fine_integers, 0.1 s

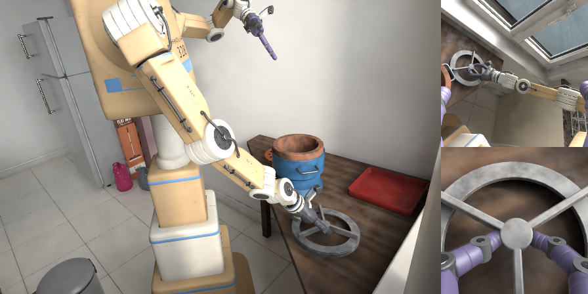R 463 -236 34, 63 14 -77, 22 -98 0, 24, tips 0 -19 145, 0 21 146. L 385 92 568, 20 -84 -51, -42 -55 72, 126, tips 0 75 146, 0 -74 147. Base. Camera 150 -916 682, 3 90 -43, 99 -8 -11
46251,-23595,3395,-28675,-3131,-10454,2388,0,-1912,14509,0,2136,14634,38460,9161,56751,21149,-3501,4800,12610,0,7457,14601,0,-7409,14653,0,0,0

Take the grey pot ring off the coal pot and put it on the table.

46234,-23563,3396,-28643,-3116,-10429,926,0,970,13009,0,-1690,12710,40423,7944,56569,20656,734,3340,12610,0,7458,14600,0,-7410,14652,-1,-1,-2
